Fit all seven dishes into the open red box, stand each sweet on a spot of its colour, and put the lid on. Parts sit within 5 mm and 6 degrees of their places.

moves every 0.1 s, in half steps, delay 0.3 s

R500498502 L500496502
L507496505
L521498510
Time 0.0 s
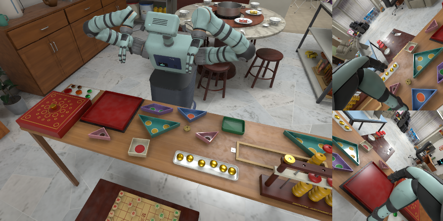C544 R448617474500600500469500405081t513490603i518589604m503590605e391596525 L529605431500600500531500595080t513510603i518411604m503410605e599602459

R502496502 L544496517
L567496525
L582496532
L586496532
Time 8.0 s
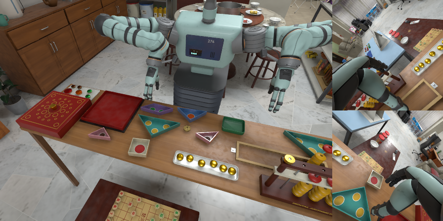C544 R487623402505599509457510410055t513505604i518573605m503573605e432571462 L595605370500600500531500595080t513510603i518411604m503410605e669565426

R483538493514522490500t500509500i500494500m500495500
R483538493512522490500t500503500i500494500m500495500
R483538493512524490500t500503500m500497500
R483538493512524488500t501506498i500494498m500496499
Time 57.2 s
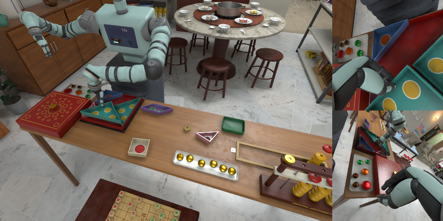C544 R326625500500600501554500416012t513527604i518552605m503552605e322621577 L413664430513589456544455422001t513468604i517455606m504454606e487608427

L502516502498502500500
L502518502
L502518502
L502518500
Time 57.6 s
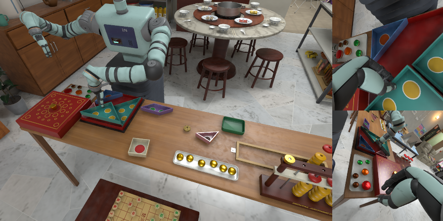C544 R326625500500600501554500416012t513527604i518552605m503552605e322621577 L413665430513589456543455422001t513468604i517455606m504454606e487609427

L504516501
L504510501
L502506502
L502502502
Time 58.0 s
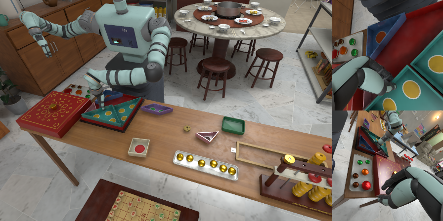C544 R326625500500600501554500416012t513527604i518552605m503552605e322621577 L413670430513589456543455422001t513468604i517455606m504454606e487612428

hold
hold
L502496502500500500500t502490497i500505498m500503499
Lt500497499i500502500m500501500
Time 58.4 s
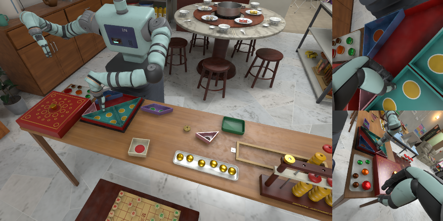C544 R326625500500600501554500416012t513527604i518552605m503552605e322621577 L413673430513589456543455422001t513468604i517455606m504454606e487613428

Lt500501500i500499500m500499500
Lt500501500i500499500m500498500
Lt500501500i500498500m500498500
Lt500502500i500497500m500497500
Lt500505500i500493500m500494500
Li500494499
Lt500501500m500497500
Li500499500
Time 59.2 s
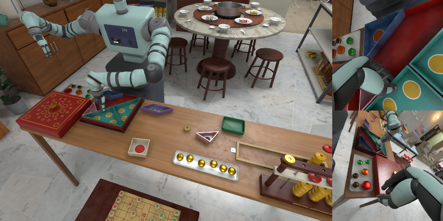C544 R326625500500600501554500416012t513527604i518552605m503552605e322621577 L413673430513589456543455422007t513471605i518452606m503451606e487613428

hold
L504490501
L504480501t500502500i500499500m500498500
L504464499i500498500
L507450495500502500500
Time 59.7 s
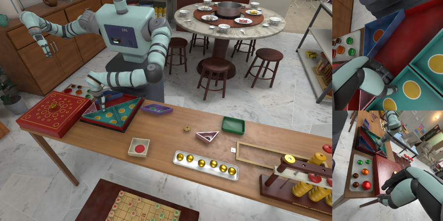C544 R326625500500600501554500416012t513527604i518552605m503552605e322621577 L413673430513589456543455422013t513474605i518447606m503447606e487613428

L521448485502506498500
L537452470502510498500
L559466451504516499500
L576478435504522499500
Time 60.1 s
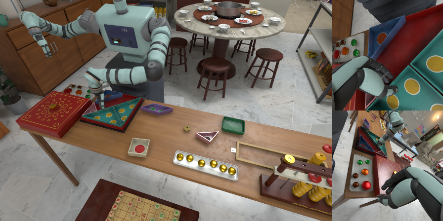C544 R326625500500600501554500416012t513527604i518552605m503552605e322621577 L414666429513589456542455422016t512475605i518446606m503446606e488609427

L587490425505526497500
L592496422505528497500
L594498420505528497500
L594498420503526496500
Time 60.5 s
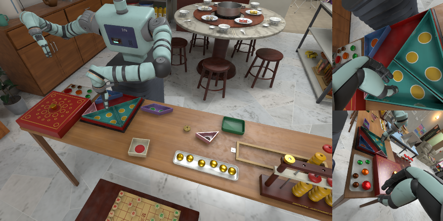C544 R326625500500600501554500416012t513527604i518552605m503552605e322621577 L423659421509590457534456417017t512475605i518446606m503446606e498604426

L594496420503526494500
L594498420503528494500
L588502423503526496500
L580506430501524496500
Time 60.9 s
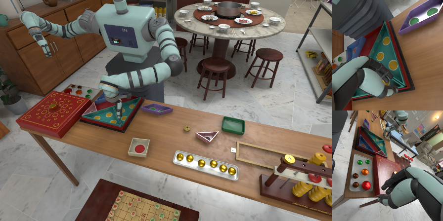C544 R326625500500600501554500416012t513527604i518552605m503552605e322621577 L445659402501591459513459409017t512475605i518446606m503446606e511603427

L566512446501518496500
L547516463499512496500
L526516480499508496500
L509512493
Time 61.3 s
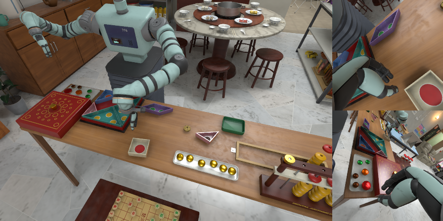C544 R326625500500600501554500416012t513527604i518552605m503552605e322621577 L462659387496592462496462408017t512475605i518446606m503446606e515602428

L502506498
hold
L502498502
hold
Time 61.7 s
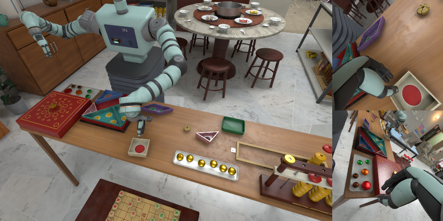C544 R326625500500600501554500416012t513527604i518552605m503552605e322621577 L471663379495593463486463408017t512476605i518446606m503446606e514605428

L502498502
L502504502
L502512502
L502524502
L502534502498500502500
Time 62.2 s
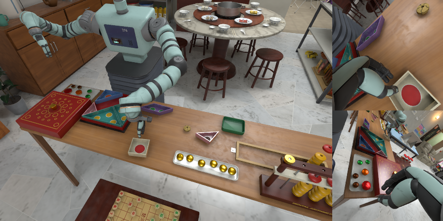C544 R326625500500600501554500416012t513527604i518552605m503552605e322621577 L471664379495593463486462408017t512475605i518446606m503446606e514605428

L502534502
L502530502t500495500i500504500m500504500
L502522502t500493500i500506500m500506500
L502512502i500506500m500506500
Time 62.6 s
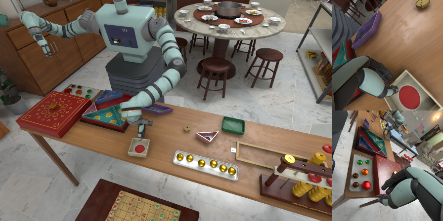C544 R326625500500600501554500416012t513527604i518552605m503552605e322621577 L471670379495592462487462409017t512475605i518446606m503446606e513608429

Lt500494499i500507499m500506499
L502498502t500494499i500507499m500506499
Lt500495500i500506500m500506500
Lt500497499i500501499m500501499
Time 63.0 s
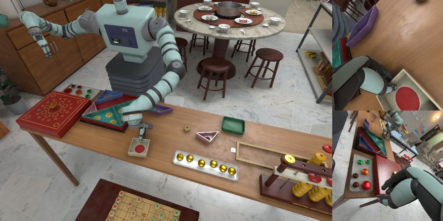C544 R326625500500600501554500416012t513527604i518552605m503552605e322621577 L471675379494592462487462409005t513469605i518451606m503451606e512611429

Lt501492497i500503498m500501499
Lt501490496i499504498m500501498
Li499504498
Lt501491497i499506498m500504498
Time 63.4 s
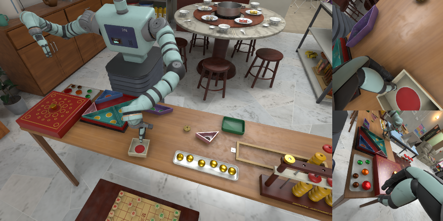C544 R326625500500600501554500416012t513527604i518552605m503552605e322621577 L471675380494592462487462409001t512469605i518455606m503454606e513611429

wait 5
L500496502
hold
hold
hold
L502488502
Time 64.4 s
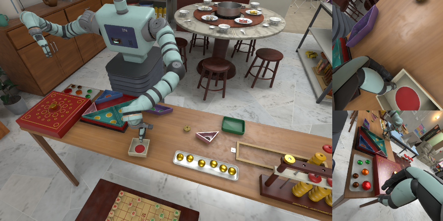C544 R326625500500600501554501416012t513527604i518552605m503552605e322621577 L471675379495592462487462409000t512467604i517454605m503454605e512611429

L502478502
L502462500
L502448502
L499436508500502500500
